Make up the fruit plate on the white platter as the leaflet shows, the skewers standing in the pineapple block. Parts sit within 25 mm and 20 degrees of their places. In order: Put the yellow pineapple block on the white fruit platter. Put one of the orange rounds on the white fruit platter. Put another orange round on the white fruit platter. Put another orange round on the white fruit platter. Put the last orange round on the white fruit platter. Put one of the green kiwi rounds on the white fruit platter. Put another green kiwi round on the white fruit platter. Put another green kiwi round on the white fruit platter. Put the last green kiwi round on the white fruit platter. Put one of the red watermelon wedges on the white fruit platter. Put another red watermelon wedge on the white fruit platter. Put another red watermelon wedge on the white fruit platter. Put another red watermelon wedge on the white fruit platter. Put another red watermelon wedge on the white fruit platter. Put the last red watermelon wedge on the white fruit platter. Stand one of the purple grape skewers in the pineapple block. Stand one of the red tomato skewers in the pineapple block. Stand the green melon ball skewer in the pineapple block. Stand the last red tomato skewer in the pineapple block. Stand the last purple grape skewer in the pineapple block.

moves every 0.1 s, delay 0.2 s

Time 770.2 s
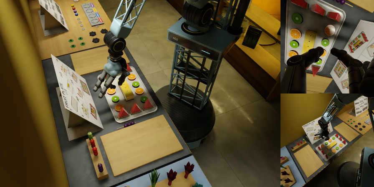C549 R469737474496600497426495432019t500478676i530624657m500520678r470618663e530575513

R504507483496473502500r500505496
R504507484496473502500r500503497
R504507484496473501500
R504506485495473501500
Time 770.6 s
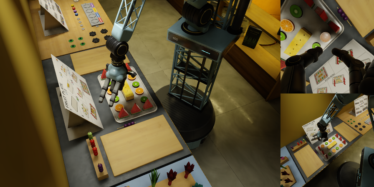C549 R471740466496599490461489409024t500475676i530624657m500523678r470624658e525576516

R504506485495473500500
R504506485495473500500
R503507484495473499500
R503507484495473499500
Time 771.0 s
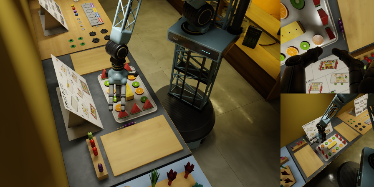C549 R473743459500599483501483401024t500475676i530625657m500523678r470625657e516580522

R503508485496473498500
R503508484496473498500
R504509483496472497500
R504510483496472497500
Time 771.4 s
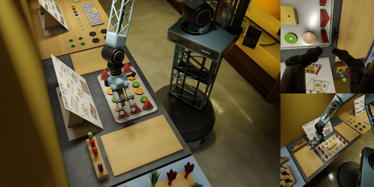C549 R475746452509597480541478412024t500475676i530625657m500523678r470625657e504586527

R503512482496473497500
R504515480497474496500
R505519478497474496500
R505526478498475497500
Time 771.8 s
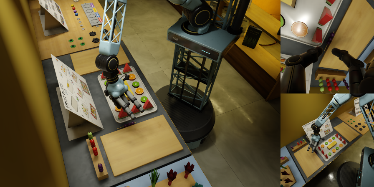C549 R476751444522596481573471438024t500475676i530625657m500523678r470625657e492598530

R504531480498478497500
R504529486499487498500
R502522494499495499500
R501510498
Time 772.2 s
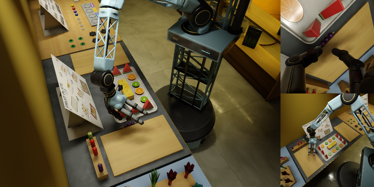C549 R478763435533594488588465467024t500475676i530625657m500523678r470625657e481616525

R500503500500500501500
hold
hold
hold
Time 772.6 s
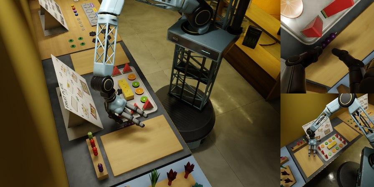C549 R479767435533594489589465470024t500475676i530625657m500523678r470625657e478621522

hold
R501500500
hold
hold
R499510501500501500500
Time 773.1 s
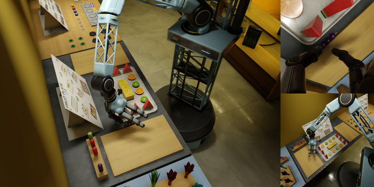C549 R479767435532594489589466469024t500475676i530625657m500523678r470625657e479621522

R497519502500502500500
R498519501
R499512500499501500500
R500507501
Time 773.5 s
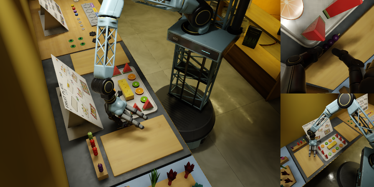C549 R478772435532594488588466468023t500476676i530625657m500523678r470625657e477624521

Rt500496501
hold
Rt500493502
Rt500497502m500499500
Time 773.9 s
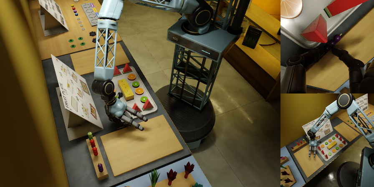C549 R478774435532594488588466468020t500480674i530625657m500523678r470625657e477626520

R499502502500497499500t500501502m500495500
R500502503500494499500
R500502502500494499500t500502501
R501501502500495500500t500503501m500495500
R501501501500497500500t500503501m500495500
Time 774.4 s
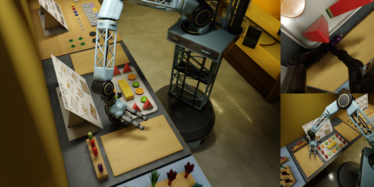C549 R478774435533594489590466472014t500482675i530625657m500519678r470625657e476626520

Rt500503501m500501500
R500501501t500501499i500499502m500497498r500498502
Rt500502498i500496504m500494497r500493506
R499500500i500493506
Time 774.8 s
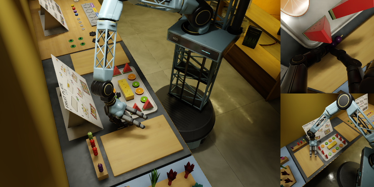C549 R478774435533594491591465476010t500484676i530625657m500517678r470625657e476627520

R498500499t500503499i500493506m500493498r500492506
R496500498t500502499i500492506m500494499r500492506
R494500497t500502500i500492506m500496500r500492506
R493501497m500496499r500493505
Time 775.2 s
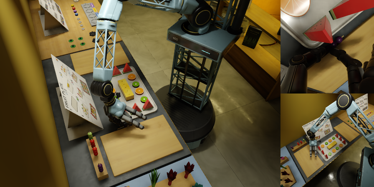C549 R478774435533594491591465476008t500485675i530619662m500516677r470618662e476628520

R493501497t500502500i500494504m500495499r500495503
R495501498i500495503m500494498r500496502
R496501498i500496503r500497502
Ri500496502r500498502
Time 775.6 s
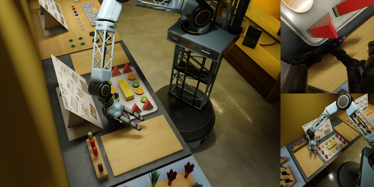C549 R475774434534594491591465476007t500486675i530611667m500516678r470610668e475629520

Rt500502499r500498501
Rr500498501
Rr500499500
Rt500501500m500495499
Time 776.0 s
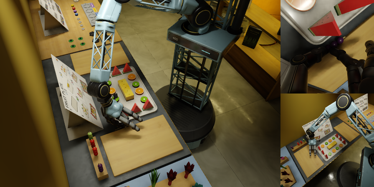C549 R474774434534594491591465476007t500486675i530605671m500516678r470606671e475629520

R499500500m500498500
R499499500t500499500m500501500
R500497500
R500494500t500498500m500501500
R500490500501498501500t500498500m500502500
R500488500501496502500t500493500i500509495m500505500r500509495
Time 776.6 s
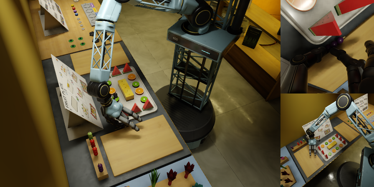C549 R474774434534594491591465476008t500486675i530605671m500517678r470606671e475629520

R502488499501492504500t500490501i500512492m500508500r500512492
R503488501501488506500t500487501i500514490m500510500r500514490
R504490501501485508500t500487501i500511492m500511500r500510492
R505493501501483509500t500487500i500508494m500512500r500508494
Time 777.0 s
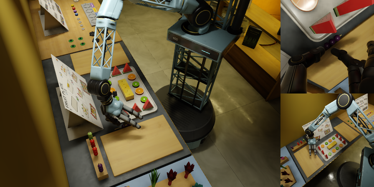C549 R474769434531595494593468482017t500481675i530612667m500521678r470613667e478625519

R505496500500482510500t500487500i500505496m500512500
R505499501499481510500t500487500m500512500r500502498
R505502502499482510500t500487500m500512500
R504505502499483509500t500487500m500512500r500502498
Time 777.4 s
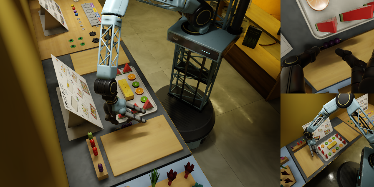C549 R476766434519598501598481506045t500466676i530624658m500534678r470623658e484618514

R504506501498485508500t500487500m500512500r500503497
R503506502498487507500t500487500m500512500
R503504501499492504500t500487500m500512500
R501502500t500487500m500512500
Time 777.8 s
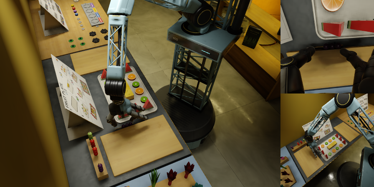C549 R477768435505600501595495532073t500452676i530624657m500548678r470622659e489613510

R500501500500500501500t500487500m500512500
Rt500487500m500512500
R500500500t500489499m500510499
Rm500506499
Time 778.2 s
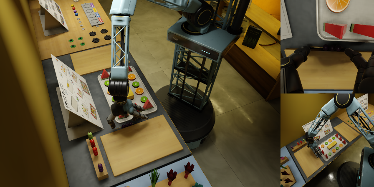C549 R478769435501600501592499538101t500438676i530624657m500562679r470622659e490612508

Rm500502500
Rt500497500
hold
R501505500
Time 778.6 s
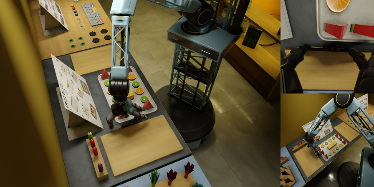C549 R478769435501600501592499538120t500428676i530624657m500572678r470622659e491612508

R501514500
R501518499
R501514500
R500508501
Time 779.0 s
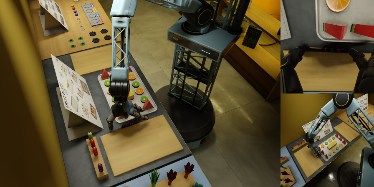C549 R478772435501600501592499538122t500426676i530624657m500571678r470622659e490614507

hold
hold
hold
Rt500503500m500499500r500502498
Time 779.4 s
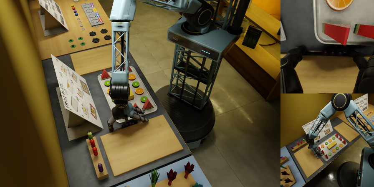C549 R478776435501600501592499538122t500426676i530624657m500571678r470622659e489616505

Rt500507500m500496500
Rt500506500
Rt500504500m500496500r500503497
Rt500502500m500496500
Rm500496500
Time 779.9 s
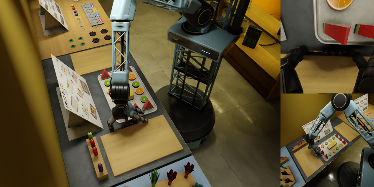C549 R478776435501600501592499538114t500431676i530624657m500568678r470621660e489616505

Rt500502500m500496500
Rt500503500m500496500
Rt500504500m500496500
Rt500501500r500503497
Rt500503501i500496503m500494501r500499500
Ri500494505r500497502
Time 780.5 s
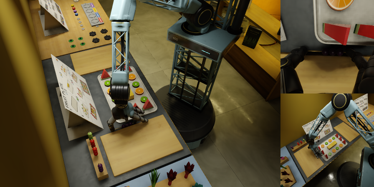C549 R478776435501600501592499538108t500433676i530624657m500564678r470621660e489616505

Rt500505500i500493506m500493500r500497503
Rt500505500i500496503r500499501
hold
Ri500499501r500499500
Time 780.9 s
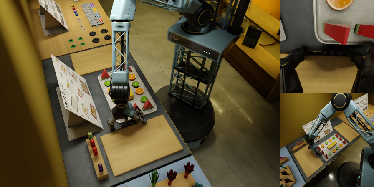C549 R478776435501600501592499538106t500433676i530616665m500563678r470614666e489616505

Ri500497502r500499501
R500499500
Ri500498501r500496502
R500498500t500505500i500497502m500493500r500498501
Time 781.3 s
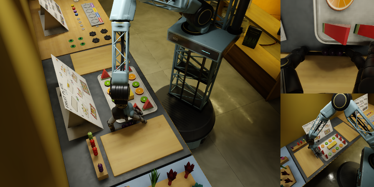C549 R478776435501600501592499538105t500434676i530614666m500562678r470614666e489616505

R500496500i500496502r500498501
R500491500t500505500i500496503m500493500r500496503
R501488500t500505500i500496502m500494500r500495503
R502486498t500505500i500496502m500495500
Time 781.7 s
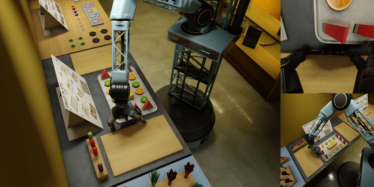C549 R478774435501600501592499538096t500437676i530610668m500556678r470612667e490615506

R504486494t500499500i500516488m500499500r500516488
R508490487t500501500m500497500
R507495488t500504500i500516488m500495500
hold
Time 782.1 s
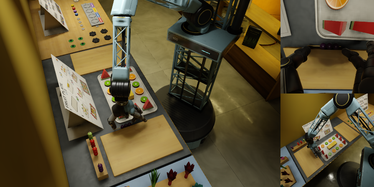C549 R479769433501600500592499538088t500440676i530614665m500552678r470615665e491612507

Rt500505500m500495500
Rt500505500m500495500
Rt500505500m500495500
Rt500505500m500495500
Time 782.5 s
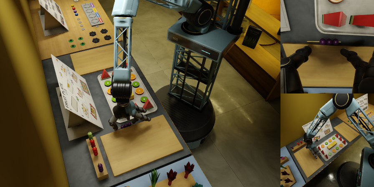C549 R481768431501600501592499538079t500444676i530625657m500547678r470624657e492612505

Rt500505500m500495500
Rt500505500m500495500
Rt500505500m500495500
Rt500505500m500495500
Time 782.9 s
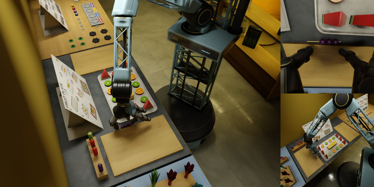C549 R481768431501600501592499538068t500450676i530625657m500541678r470624657e492612506

Rt500505500m500495500
Rt500505500m500495500
Rt500505500m500495500
Rt500505500m500495500
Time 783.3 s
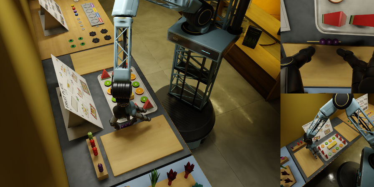C549 R481768431501600501592499538057t500455676i530625657m500536678r470624657e492612506

Rt500505500m500495500
Rt500505500m500495500
Rt500505500m500495500
Rt500505500m500495500
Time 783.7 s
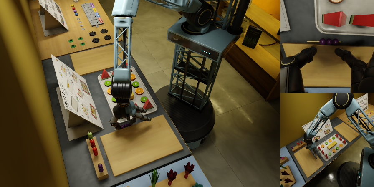C549 R481768431501600501592499538047t500460676i530625657m500530678r470624657e492612506

Rt500505500m500495500
Rt500505500m500495500
Rt500505500m500495500
Rt500505500m500495500
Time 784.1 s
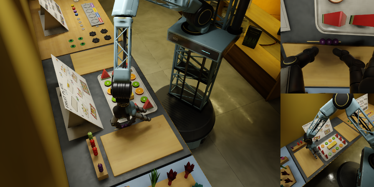C549 R481768431501600501592499538036t500465676i530625657m500524678r470624657e492612506

Rt500505500m500495500
Rt500505500m500495500
Rt500505500m500495500
Rt500505500m500495500
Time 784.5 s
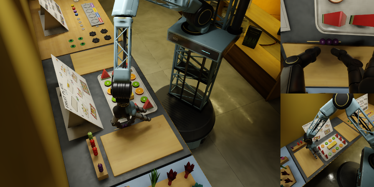C549 R481768431501600501592499538025t500471676i530625657m500519678r470624657e492612506

Rt500505500m500495500
Rt500505500m500495500
Rt500505500m500495500
Rt500505500m500495500
